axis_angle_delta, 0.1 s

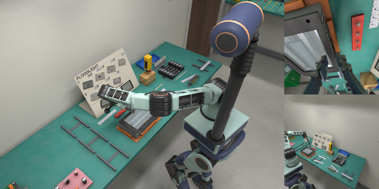R 422 273 78, 0 -54 -84, 98 17 -11, 24. Base. Camera -361 816 1112, 56 -46 -69, -64 -77 -1

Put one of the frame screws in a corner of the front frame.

position: 0.0 0.0 0.3
base: 0.0 0.0 0.0
